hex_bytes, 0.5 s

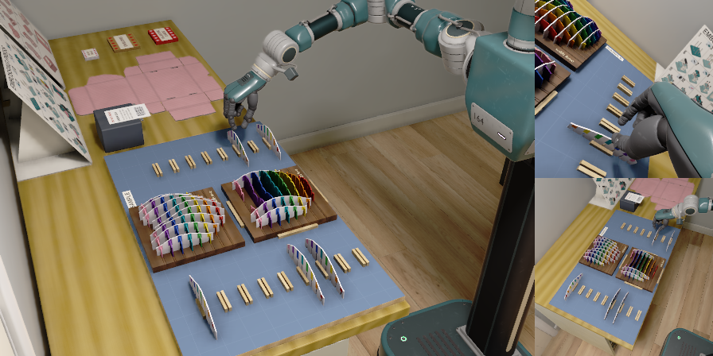R -78 838 1386, -11 99 -7, -89 -13 -43, 4, tips 15 33 124, 15 61 126, 6 43 74, -10 41 66, -21 39 60. Camera 947, 0 59 81, 100 1 0

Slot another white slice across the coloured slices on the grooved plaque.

7137D78987EF7B39DBF50800800800800800800800800800800800800800800800
